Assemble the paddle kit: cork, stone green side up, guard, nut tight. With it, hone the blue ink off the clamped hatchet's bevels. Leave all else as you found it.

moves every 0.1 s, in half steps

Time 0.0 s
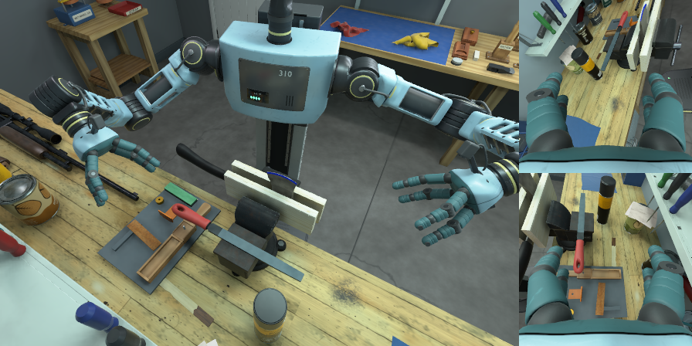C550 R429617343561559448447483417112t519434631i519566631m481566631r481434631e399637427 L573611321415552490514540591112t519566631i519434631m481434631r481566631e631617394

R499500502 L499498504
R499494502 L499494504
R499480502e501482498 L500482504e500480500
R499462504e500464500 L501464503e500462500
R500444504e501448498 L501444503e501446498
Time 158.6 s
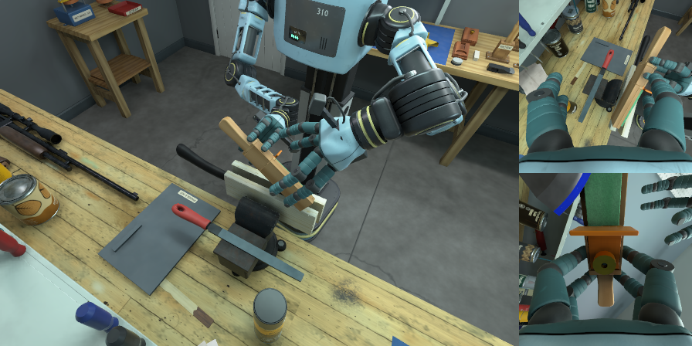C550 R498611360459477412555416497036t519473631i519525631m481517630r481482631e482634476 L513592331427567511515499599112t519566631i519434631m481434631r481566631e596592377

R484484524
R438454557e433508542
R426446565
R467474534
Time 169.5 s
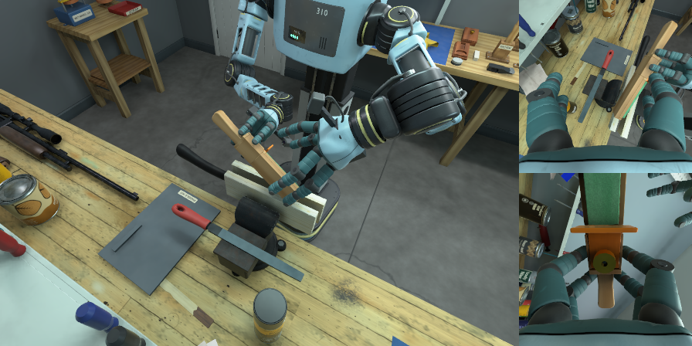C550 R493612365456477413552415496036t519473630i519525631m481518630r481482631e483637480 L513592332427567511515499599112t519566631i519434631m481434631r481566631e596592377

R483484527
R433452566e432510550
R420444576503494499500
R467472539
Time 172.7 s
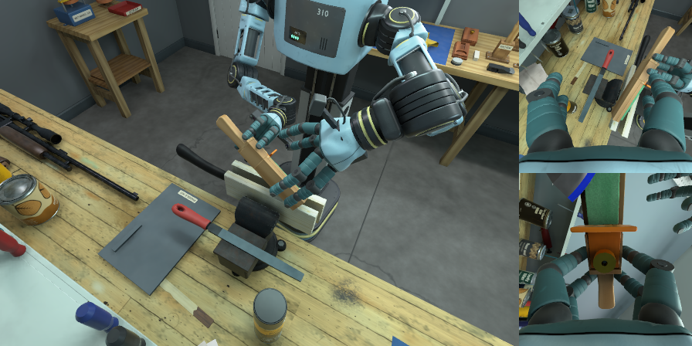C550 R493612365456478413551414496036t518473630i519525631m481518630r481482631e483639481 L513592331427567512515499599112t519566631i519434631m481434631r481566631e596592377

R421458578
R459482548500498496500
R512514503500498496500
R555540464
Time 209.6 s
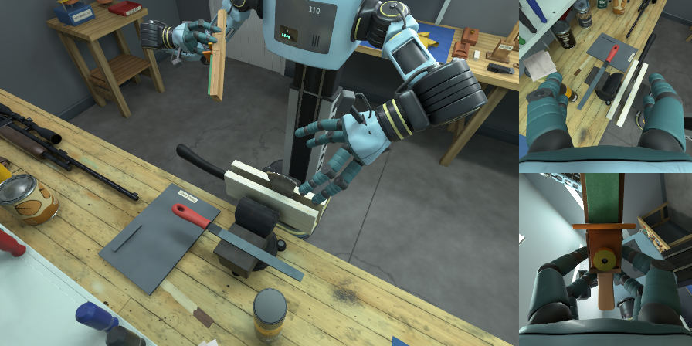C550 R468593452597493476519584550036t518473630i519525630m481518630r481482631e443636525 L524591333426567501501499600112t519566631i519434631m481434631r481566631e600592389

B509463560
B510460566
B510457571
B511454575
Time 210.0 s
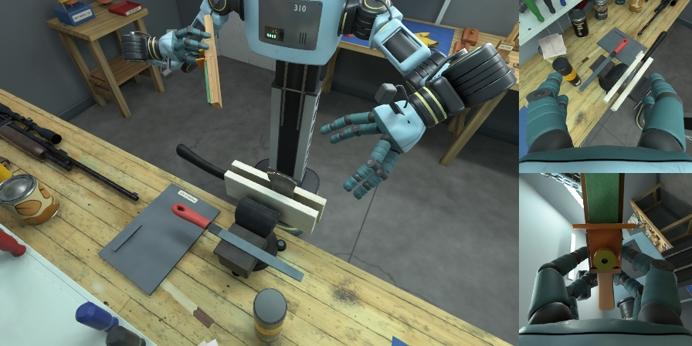C550 R462593442600493495509584553036t518473630i519525630m481518630r481482631e424636509 L540591336427567487482499598112t519566631i519434631m481434631r481566631e604592405

B512452579
B513450582
B513449584
Rm500459473 B513448585
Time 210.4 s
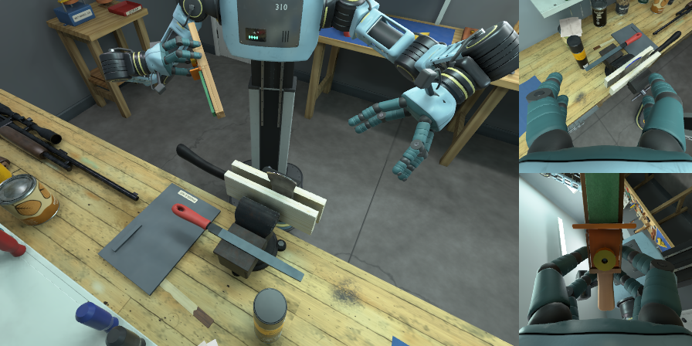C550 R457593429598493519496585553036t518473630i519525630m481518630r481482631e404636485 L558591345432567470459499591112t519566631i519434631m481434631r481566631e604592427

B514449585
B514449584
B513450582
B512451580
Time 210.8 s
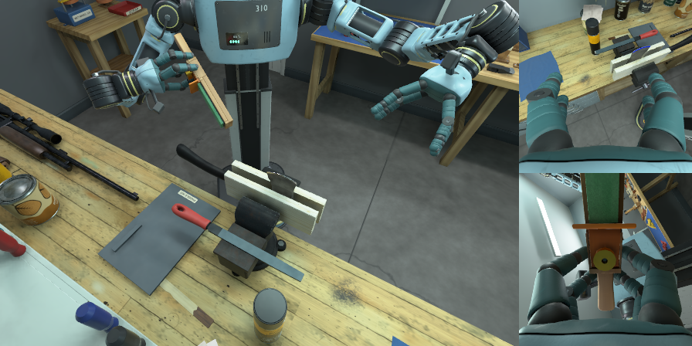C550 R456593414590493543483584551035t518473630i519525630m481518630r481482631e391636455 L574591357442567454438499578112t519566631i519434631m481434631r481566631e598592449

B511453577
B511455574
B510458569
B509461564
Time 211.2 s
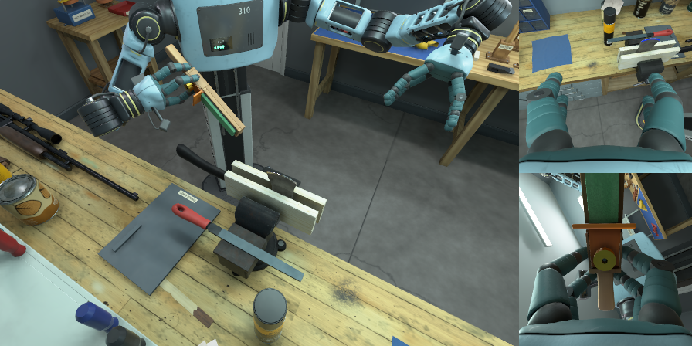C550 R457593402579493561472585546035t518473630i519525630m481518630r481482631e385636427 L585591372453567442422500563112t519566631i519434631m481434631r481566631e589592467

B508465557
B507469551
B506473544
B505477537
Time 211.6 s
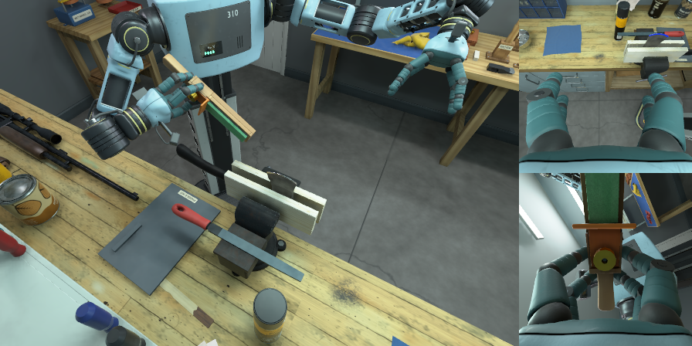C550 R460593393568493573465584541035t518473630i519525630m481518630r481482631e385636407 L591591383463567436413499550112t519566631i519434631m481434631r481566631e580592478

R500498504 B504482529
R500498504498500499500 B502487520
B501493512
hold
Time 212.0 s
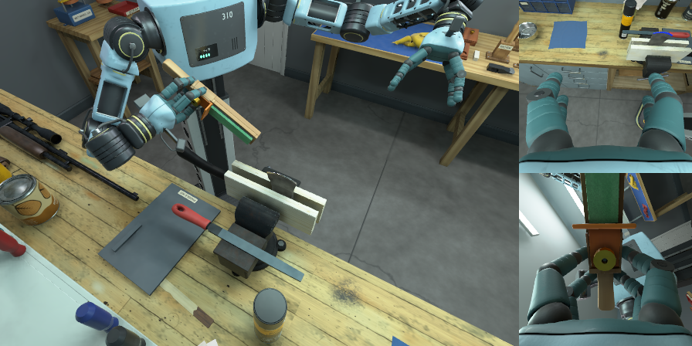C550 R462593389563493577463585538035t518473630i519525630m481518630r481482631e385636398 L593591388467567434410499544112t519566631i519434631m481434631r481566631e576592482

hold
hold
hold
hold
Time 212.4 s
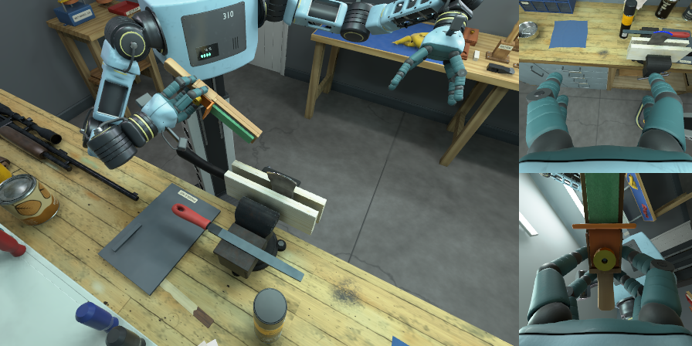C550 R462593390563493577463585538035t518473630i519525630m481518630r481482631e386636398 L594591389467567433410499544112t519566631i519434631m481434631r481566631e576592482

hold
R497498501
hold
hold
hold
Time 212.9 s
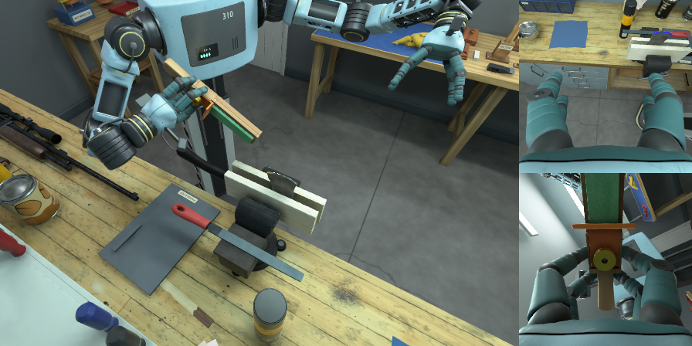C550 R462593389563493577463585538035t518473630i519525630m481518630r481482631e386636398 L594591389467567434410499544112t519566631i519434631m481434631r481566631e576592482

hold
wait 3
R514506491501500498500
R534514475503500497500
R559526455506502496500
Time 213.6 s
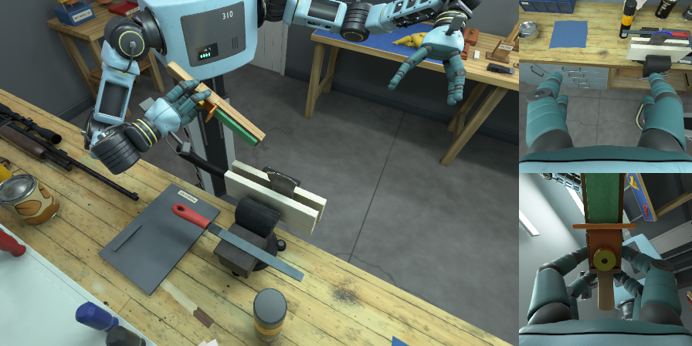C550 R465594387563492577463584539035t518473630i519525630m481518630r481482631e387636397 L594591389467567433410500544112t519566631i519434631m481434631r481566631e576592482

R577534438509502495500
R591540429509502495500
R597544425509502495500
R594544426509504495500
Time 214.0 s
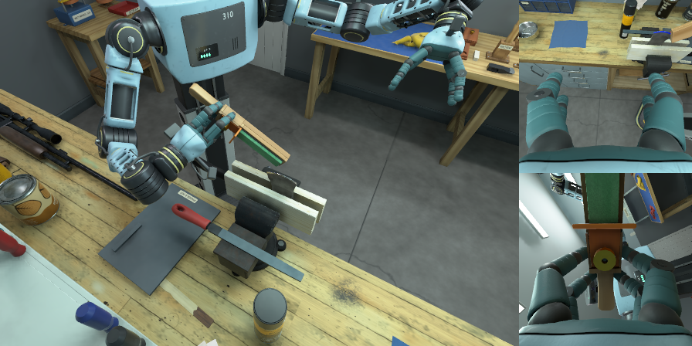C550 R480601374563486576466583544035t518473630i519525630m481518630r481482631e399635391 L594591389467567434410499544112t519566631i519434631m481434631r481566631e576592482

R586542431508506497500
R564536442504508500500
R542530454499510502500
R520518471
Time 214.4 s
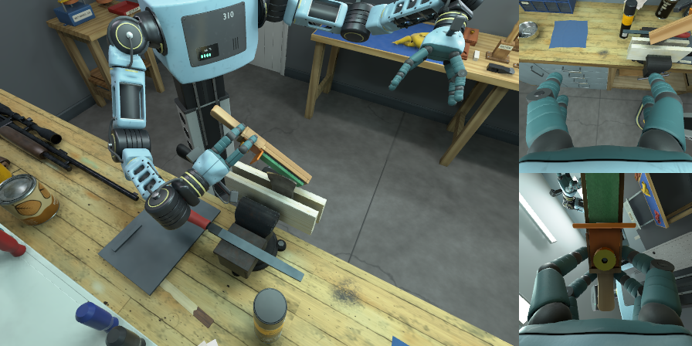C550 R491607365565483574467582547036t518473630i519525630m481518630r481482631e411633386 L594591389467567433410499544112t519566631i519434631m481434631r481566631e576592482

R507510488497506501500
hold
hold
hold
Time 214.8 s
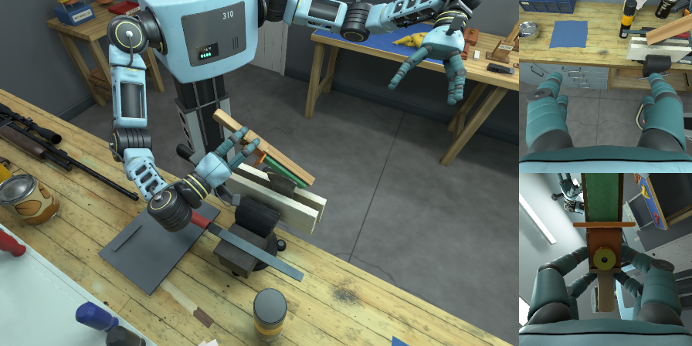C550 R492608364566484574468582547036t518473630i519525630m481518630r481482631e412632385 L594591389467567433410499544112t519566631i519434631m481434631r481566631e576592482

hold
R526518483497508503500
R547530474496510505500
R520514487496510505500
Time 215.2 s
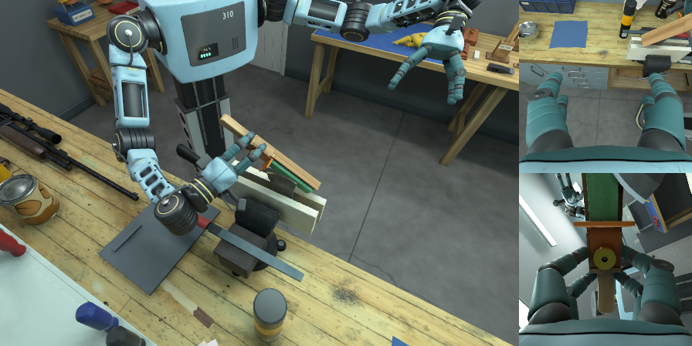C550 R497611362567485573468582547036t518473630i519525631m481518630r481482631e415631384 L594591389467567433410500544112t519566631i519434631m481434631r481566631e576592482

R468482509
R421454526e428520523
R407446534e425518526
R451476515e468508511
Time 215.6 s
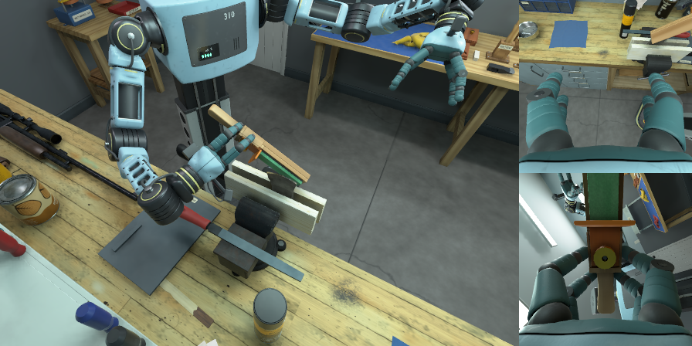C550 R488605366568486572467582547036t518473630i519525631m481518630r481482631e407633386 L594591389467567433410499544112t519566631i519434631m481434631r481566631e576592482

R516514487e520494493
R569544463e562484480
R582552457
R534522479
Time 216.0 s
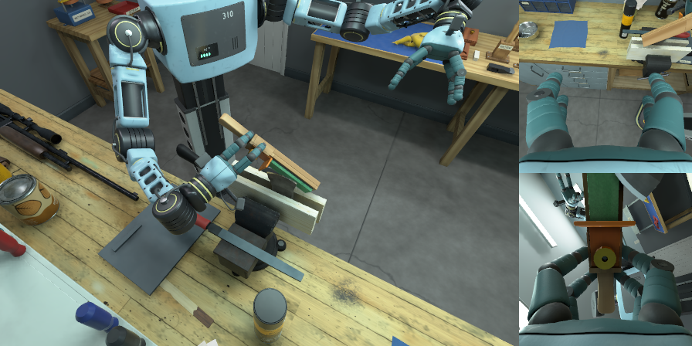C550 R497611362568485572468582547036t518474630i519525631m481518630r481482631e414632384 L594592389467567433410499544112t519566631i519434631m481434631r481566631e576592482

R471484508
R419454530
R406446536497506501500
R453476516
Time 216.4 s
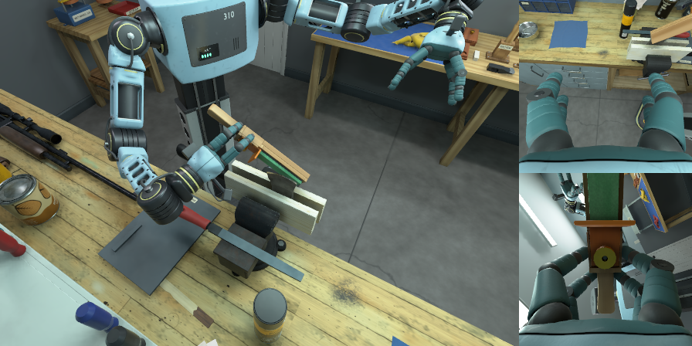C550 R487605366568486571468582547036t518474630i519525631m481518630r481482631e407633386 L594591389467567433410500544112t519566631i519434631m481434631r481566631e576592482

R519514486
R569546463
R582552457
R533522481
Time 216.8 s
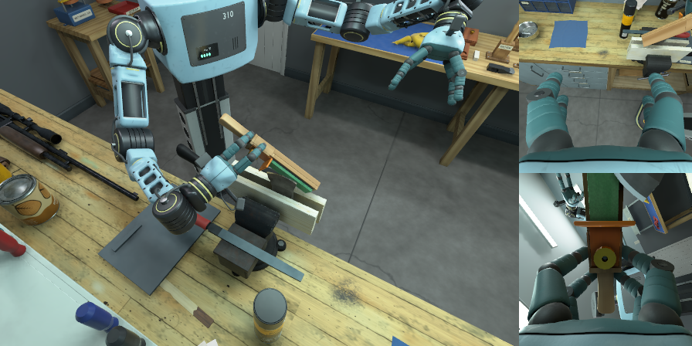C550 R497611362568485572467582547036t518474630i519525631m481518630r481482631e414631384 L594592389467567433410499544112t519566631i519434631m481434631r481566631e576592482

R469484507
R417454529
R404446535
R454476514
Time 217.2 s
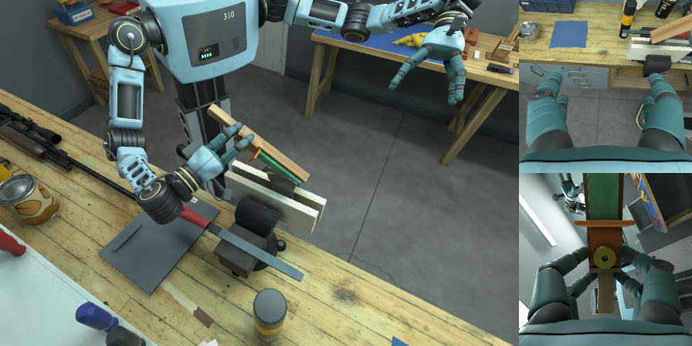C550 R487605366569486571468582547036t518474630i519525631m481518630r481482631e407633386 L594591389467567433410499544112t519566631i519434631m481434631r481566631e576592482

R519514486
R571544464
R582552457
R533522481e530494495
